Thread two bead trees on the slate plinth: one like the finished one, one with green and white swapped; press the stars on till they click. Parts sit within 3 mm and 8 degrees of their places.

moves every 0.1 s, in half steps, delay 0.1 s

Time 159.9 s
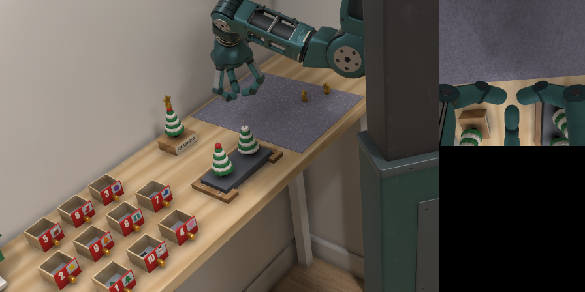C534 R485664548500600499521499402015t500484637i514508636m486508637e542620498

R522524614502518501500
R522524614503514499500
R522524614503508499500
R522526614
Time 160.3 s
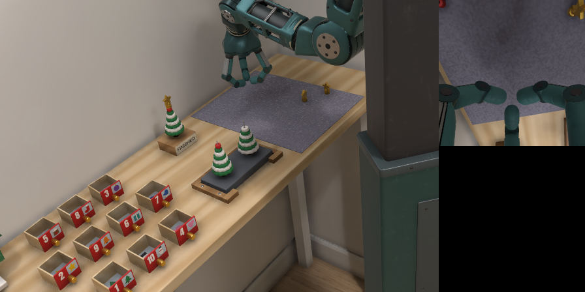C534 R490669569500600500510500401015t500484637i514508636m486508637e539618506

R522526614
R522526614
R518528598
R512532571
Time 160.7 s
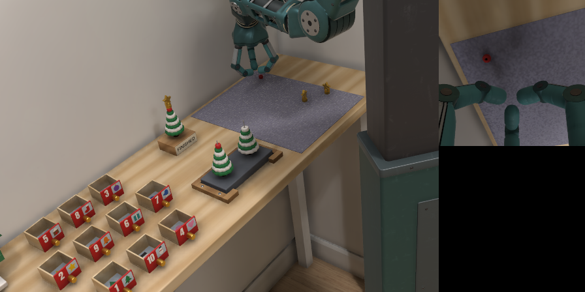C534 R496675595500600500509500400015t500484637i514508636m486508637e533609525

R506526538
R501512514
hold
hold
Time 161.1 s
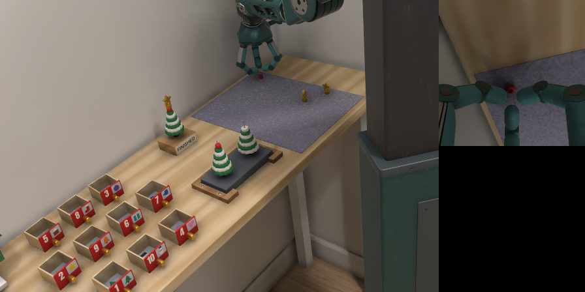C534 R497679603500600500509500400015t500484637i514508636m486508637e532605530

R498500499500500500500
hold
hold
R500514500
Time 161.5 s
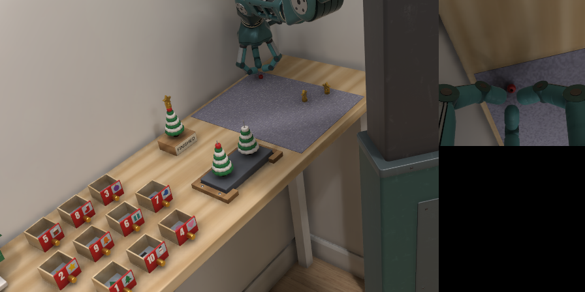C534 R497679603500600500509500400015t500484637i514508636m486508637e532605530

R502528501
R502532501
R502524501
R500516500
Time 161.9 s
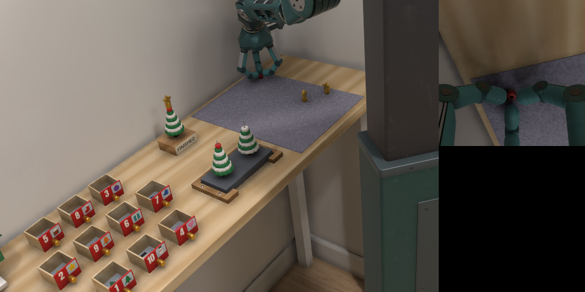C534 R497684603500600500509500400015t500484637i514508636m486508637e531604532

hold
hold
hold
hold
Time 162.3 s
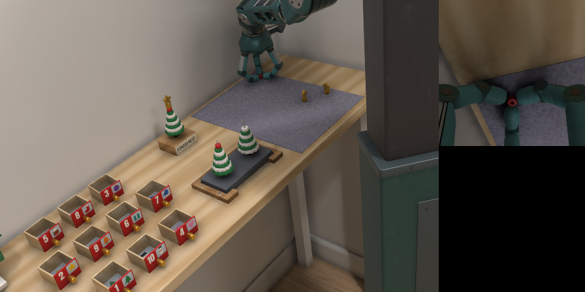C534 R497686603500600500509500400015t500484637i514508636m486508637e530603533

Rt500505500i496498500m505497500
hold
Rt500505500i496498500
Rt500500499i499499499m501499498
Rt500502498i496498497m504498497
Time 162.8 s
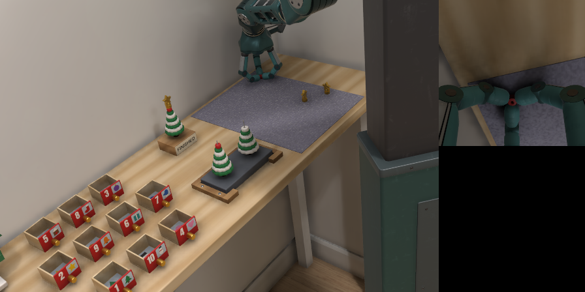C534 R497685603500600500509500400009t500487637i512507637m489506638e530603533

R500502500t500502497i496498496m504497496
R501492498i496498497
R500474496
R497458473t500502499
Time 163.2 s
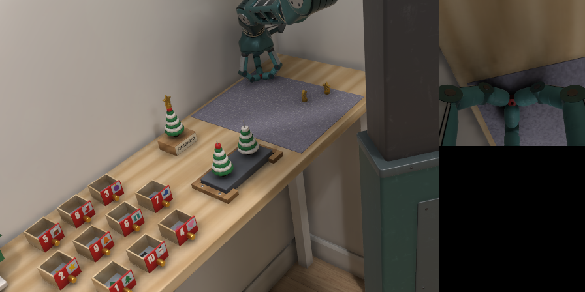C534 R497684603500600500509500400008t500487636i511506636m490506636e531604531

R494450441
R491452410
R490460393
R489468386498496499500
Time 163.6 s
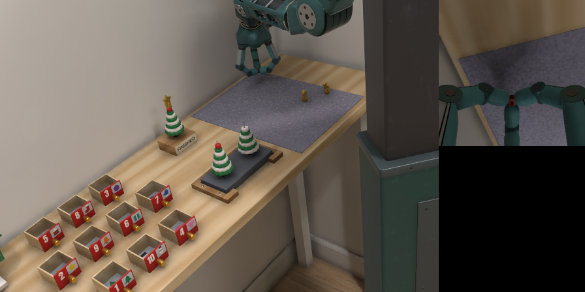C534 R496676592500600501509501400008t500487636i511506636m490506636e535612520

R489472386498490499500
R488472387498484499500
R488472387498478499500
R487472385498476499500
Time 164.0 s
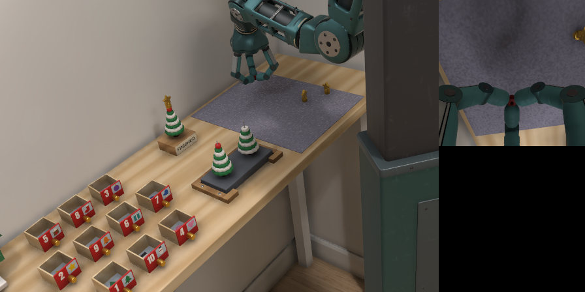C534 R493669567500600501517501401008t500487636i511506636m490506636e543620501

R487472385498474499500
R487472385497474501500
R489472386497476501500
R489472386498476499500
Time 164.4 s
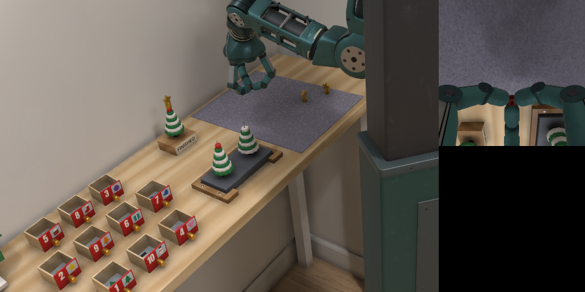C534 R490663546500600501532501405008t500487636i511506636m490506636e549622493

R487472385498476499500
R486476386498476499500
R487480389498476499500
R490486405497482501500
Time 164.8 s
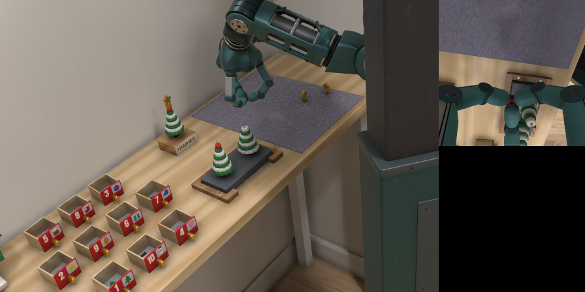C534 R488658523500600501547501412008t500487636i511506636m490506636e555622488

R492494429497490501500
R494498458
R497500482
hold
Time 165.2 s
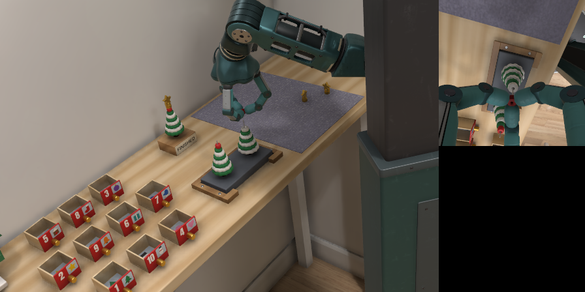C534 R486656507500600500555501416008t500487636i511506636m490506636e557622487

hold
hold
R500508500
R501518498
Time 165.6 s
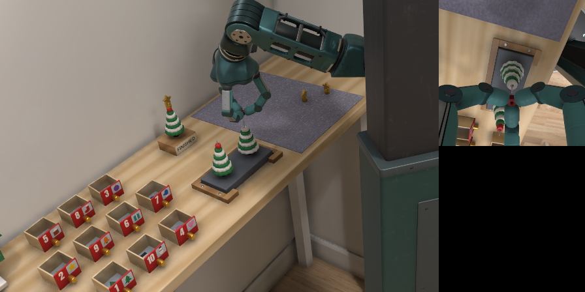C534 R486656507500600500555500416008t500487636i511506636m490506636e557622487

R501520498
R500516500
R500518500
R502522501
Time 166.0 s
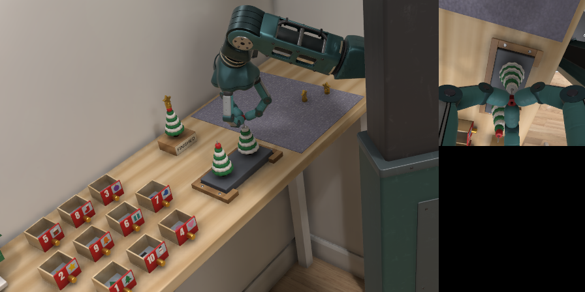C534 R486660507500600500555500416008t500487636i511506636m490506636e558622486

R500518500
R500514500
Ri497497498m503498498
hold
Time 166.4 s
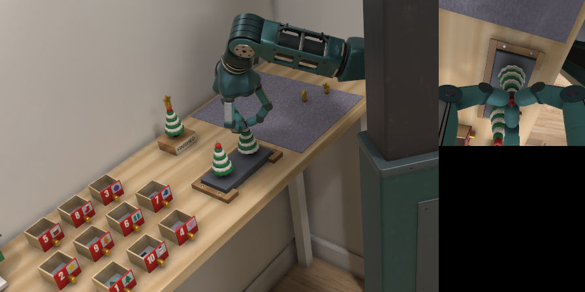C534 R486663507500600500555500416008t500487636i511506636m490506636e559622486

hold
Rt500501499i499498499m501499499
Rt500499500i499500500m501500500
Ri501500500m499500500
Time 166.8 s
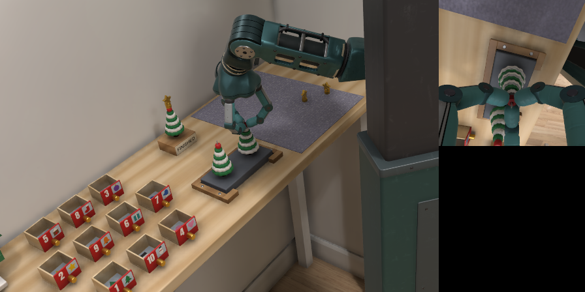C534 R486663507500600500555500416009t500487636i511506636m489506636e559622486

Rt500498500i502501500m499501500
Rt500498500m498501500
Rt500497500i503502500m497502500
Rt500492500i507504500m492505500
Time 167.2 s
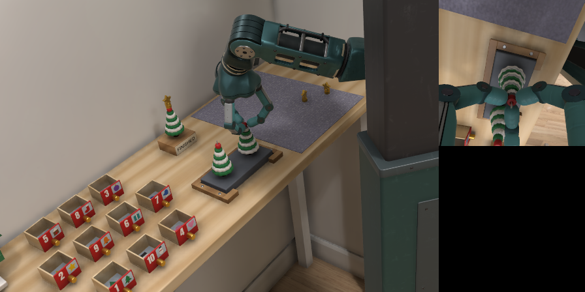C534 R486663507500600500555500416013t500484636i513508636m488507637e559622486

Rt500492500i508505500m491505500
hold
Rt500497500
hold
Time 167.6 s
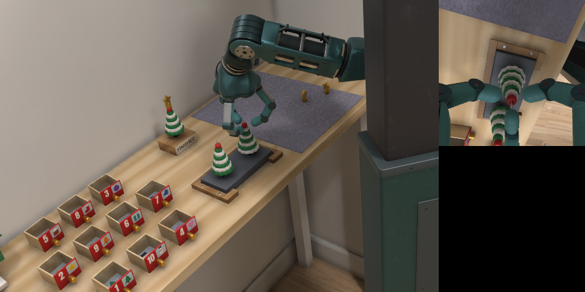C534 R486663507500600500555500416031t500476636i521512636m479512637e559622486

hold
R502492501500502500500
R502476504503506499500
R509466512503516499500
R518466524504528498500
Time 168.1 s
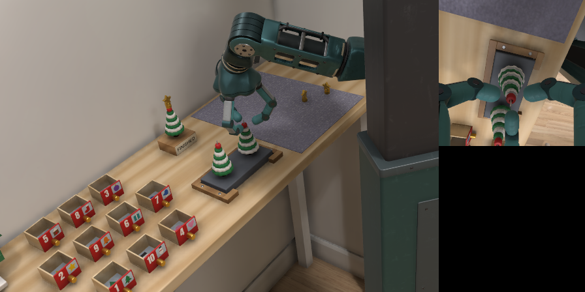C534 R486660507500600501552501415032t500476636i521512636m479512637e558622486

R529478537502536497500
R534494545502540497500
R536504546504540498500
R536510546504540498500
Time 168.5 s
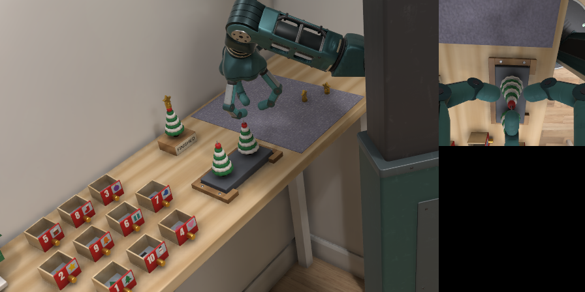C534 R491656514502600502532501405032t500476636i521512636m479512637e557622487

R536512546504540498500
R536514546503540495500
R536514546503540495500
R535514548502540497500
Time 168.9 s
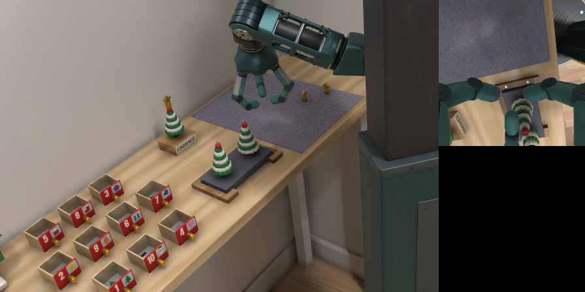C534 R499659523504600503504503400032t500476636i521512636m479512637e558622487

R536514546502540497500
R536514546502540497500
R536514546503540495500
R536514546502540497500
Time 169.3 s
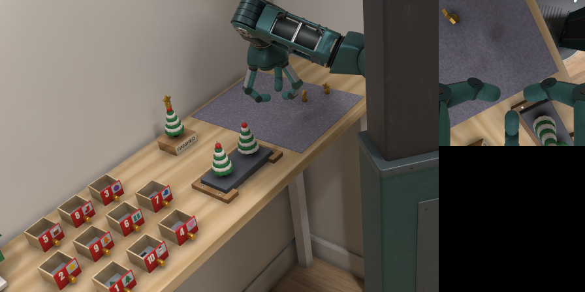C534 R508662534508600502472504404032t500476636i521512636m479512637e555622488

R536514546500540496500
R535514548500540496500
R535514548500540496500
R536514546500540496500
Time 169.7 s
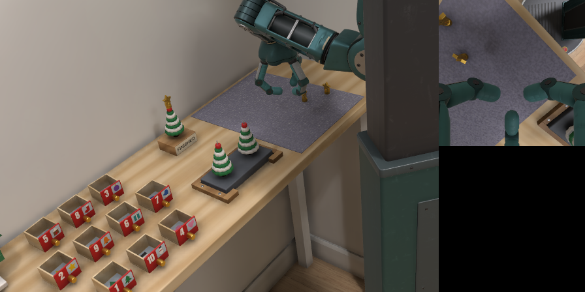C534 R515665542510599499449505414032t500476636i521512636m479512637e553622491

R536514546500540496500
R533512547500540496500
R536512546500540496500
R536514546500538496500
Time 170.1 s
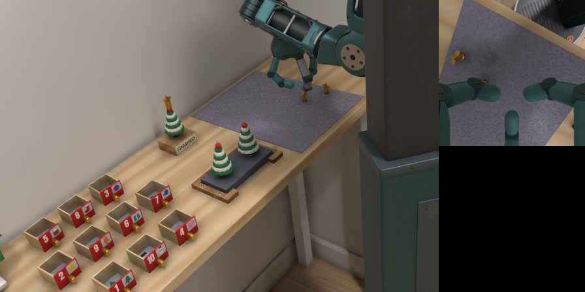C534 R523668553512599495424506435032t500476636i521512636m479512637e548621498

R536514546499538495500
R535514548498540496500
R535514548498540496500
R536516546498540496500
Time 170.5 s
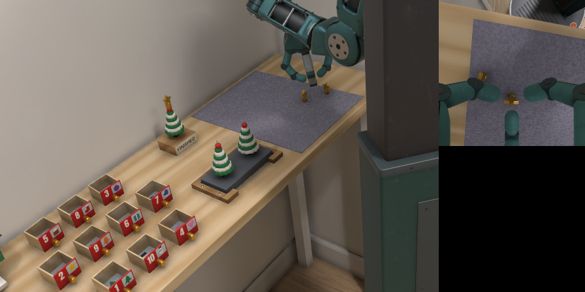C534 R531671562513599490409508459032t500476636i521512636m479512637e544618508

R531520538499532497500
R523526529499522497500
R515522518499512497500
R507510508
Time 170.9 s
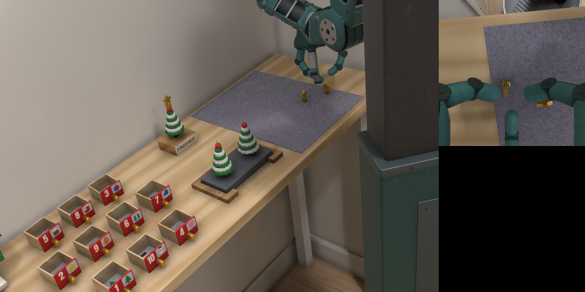C534 R536675569512598486403509477032t500476636i521512636m479512637e543616515

hold
R498500499
hold
hold
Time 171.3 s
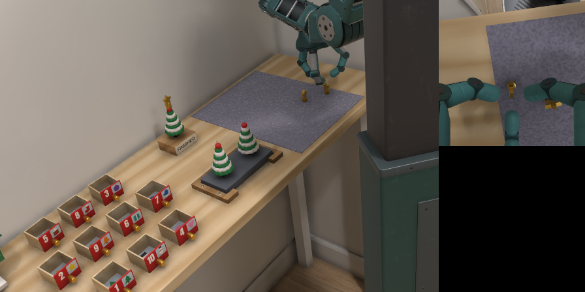C534 R537676570513598486403510479032t500476636i521512636m479512637e543615516

R500512500500496500500
R500522500500494500500
R500530500
R500532500
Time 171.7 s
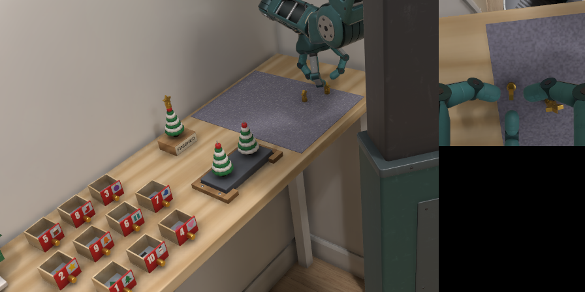C534 R537678570513598486403510477032t500476636i521512636m479512637e543616516

R500526500
R500518500
R499510502502498501500
R500506500
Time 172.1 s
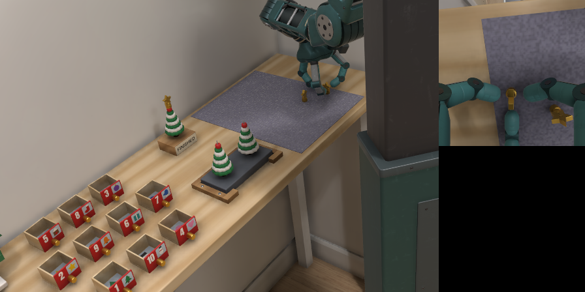C534 R537684570513598486403510477032t500476636i521512636m479512637e543615517

hold
hold
hold
Rt500505500i496498500m505497500
hold
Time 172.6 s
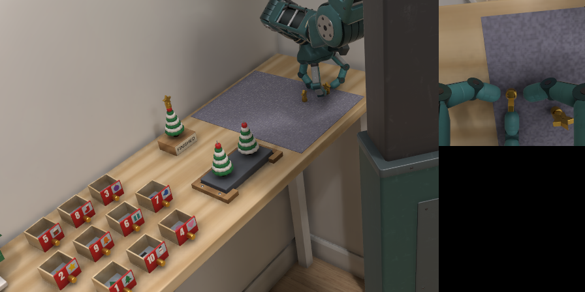C534 R537685570513598487403510476032t500476636i521512636m479512637e543615516

Rt500505500i496498500
Rt500504500i496498500m505497499
Ri496498500m505497499
Rt500503500i496498500m504497500
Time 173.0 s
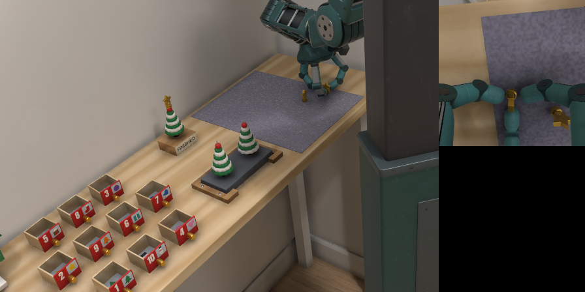C534 R537685570513598487403510476020t500482636i516510636m485509636e543615516

Rt500503500i496498500m504498500
Rt500504500i496498500m504498500
Rt500504500i496498500m504498500
Rt500499500i499500500m504498500
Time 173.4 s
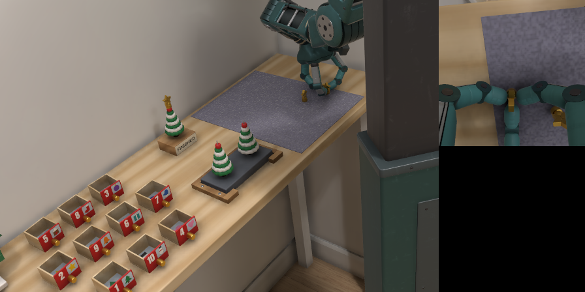C534 R537685570513598487403510476011t500485637i513507637m490506636e543615516

Rm504498500
Ri500500499m504498500
Rt500501500i499499500m500500499
Rt500503499i496498498m502499498
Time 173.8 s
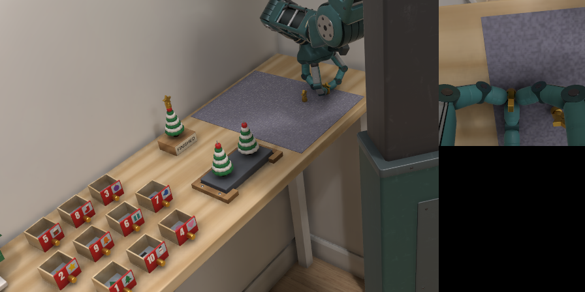C534 R537684570513598487403510476009t500484636i512507637m493504637e543615516

Rt500504498i495497497m502499497
Rt500503498i496498497m502499498
R500492500m501500499
R498474499498500499500
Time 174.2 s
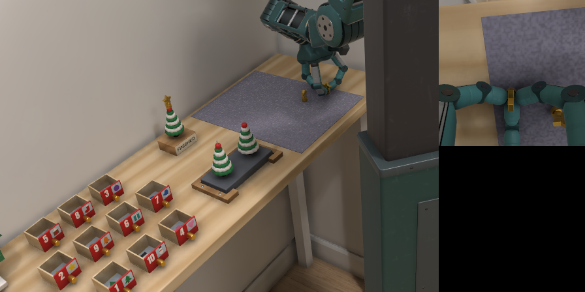C534 R537684570513598487403510476008t500485637i512507637m494503635e543615516

R493456492498494499500t500504498i495497497m501499500
R484446479498484499500
R475448467498474499500
R467462456499466497500t500504497i494497496m502499499
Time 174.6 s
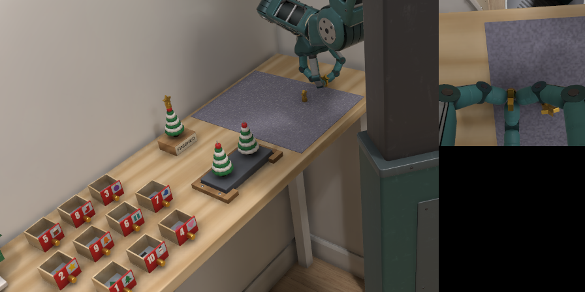C534 R535677568514598487405510471008t500485637i512507637m494503635e543616513

R461474450499462497500t500505496m503499498
R458480448498460499500i494496495
R458480448498460499500t500504497i495497496m501499499
R461482448498460499500
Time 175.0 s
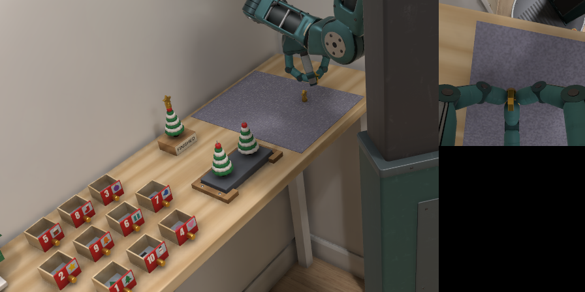C534 R528670559519598490416511447008t500485637i512507637m494503635e544619504

R461484448498460499500
R460482449498462499500
R460482449498462499500
R460482449498462499500
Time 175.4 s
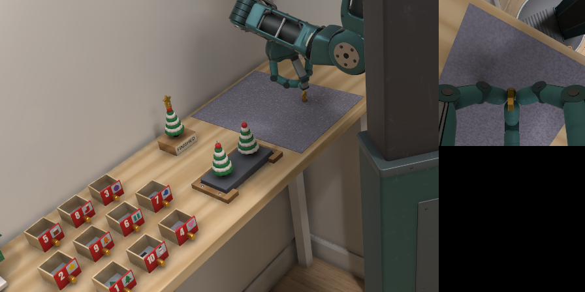C534 R518666547522597496437512424008t500485637i512507637m494503635e547621495

R460482449500460500500
R460482449500460500500
R461482448498460499500
R461482448499462497500m501500500
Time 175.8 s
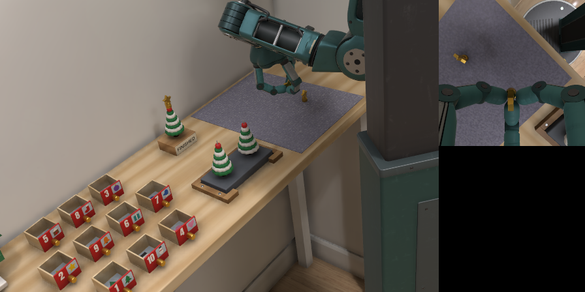C534 R511663538523597502458512410008t500485637i512507637m494503635e548621492

R461482448499462497500
R460482449500462500500
R460482449500460500500
R461482448500460500500
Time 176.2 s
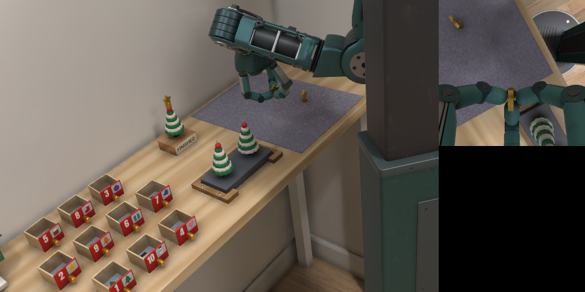C534 R503659527523597509484513402008t500485637i512507637m494504635e548622489

R461482448498460499500
R460482449498462499500
R460482449501462498500
R461482450501462498500
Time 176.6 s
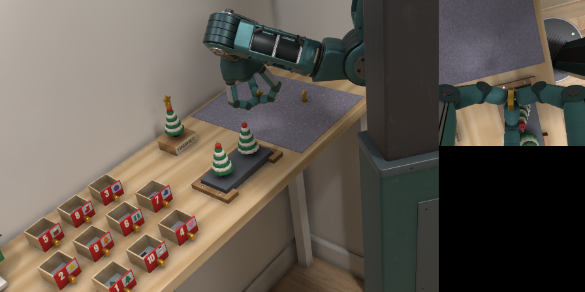C534 R494655517521597515513513402008t500485637i512507637m494504635e547622487

R466484455500472500500
R469486462500486500500
R479490472
R489496487
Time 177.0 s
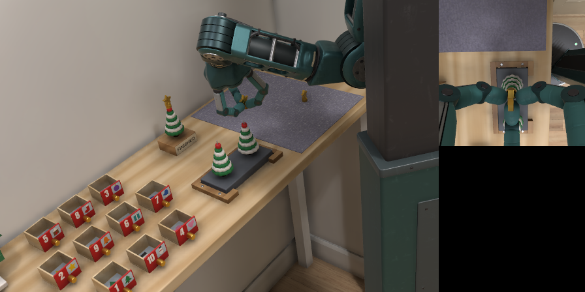C534 R486651507518596521532514406008t500485637i512507637m494504635e543621485

hold
hold
hold
hold
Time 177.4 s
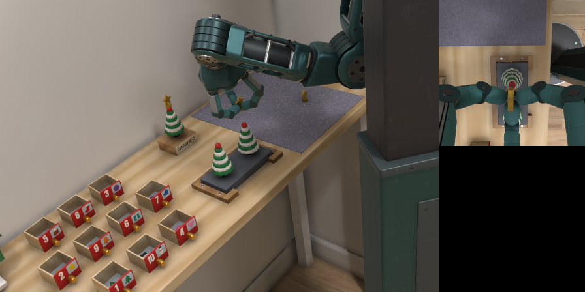C534 R485651506518596520532514406008t500485637i512507637m494504635e542621485

R501512498497500505500
R501522498495500509500
R501526498495500509500
R500522500496500507500
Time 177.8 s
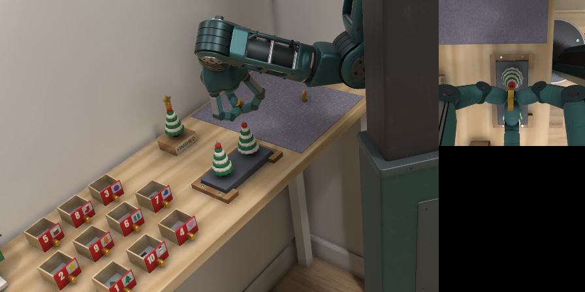C534 R485653506515597519532513406008t500485637i512507637m494504635e544621485

R502516501
R500510500
R500508500
R500508500
